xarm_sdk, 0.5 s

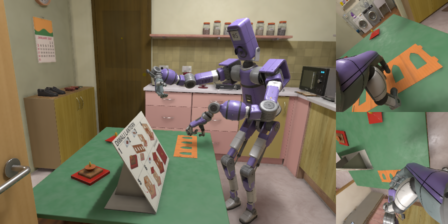R 645 -213 1072, 3 100 0, 19 0 -98, 45, tips 15 17 124, 21 77 126, 4 77 125, -12 77 122. L 563 32 806, 0 0 -100, -78 63 0, 27, tips 17 -18 106, 16 -76 108, 6 -44 74, -10 -40 66. Base. Camera 1402 1024 1303, -52 -82 -25, -85 53 2
right.set_servo_cartesian([644.7, -213.0, 1072.2, -89.8, -10.8, -1.7])
right.set_gripper_position(398)
right.move_thumb(14.9, 16.8, 124.1)
right.move_index(21.0, 76.6, 125.6)
right.move_middle(4.1, 76.9, 125.2)
right.move_ring(-12.4, 77.1, 121.8)
left.set_servo_cartesian([562.9, 32.2, 806.4, 179.8, 0.0, -129.0])
left.set_gripper_position(237)
left.move_thumb(16.6, -17.9, 106.4)
left.move_index(16.5, -75.6, 107.9)
left.move_middle(6.3, -43.8, 74.4)
left.move_ring(-9.8, -40.3, 65.8)
base.move(0.0, 0.0, 0.0)

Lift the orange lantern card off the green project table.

right.set_gripper_position(396)
right.move_thumb(14.8, 17.0, 124.1)
right.move_index(21.0, 76.5, 125.6)
right.move_middle(4.1, 76.8, 125.2)
right.move_ring(-12.4, 77.7, 121.7)
left.set_servo_cartesian([562.9, 32.1, 783.9, 179.8, 0.0, -129.0])
left.move_thumb(16.5, -17.7, 106.3)
left.move_index(16.3, -74.9, 107.8)
left.move_middle(6.2, -43.8, 74.5)
left.move_ring(-9.9, -39.7, 66.5)
base.move(0.0, -0.1, 0.0)
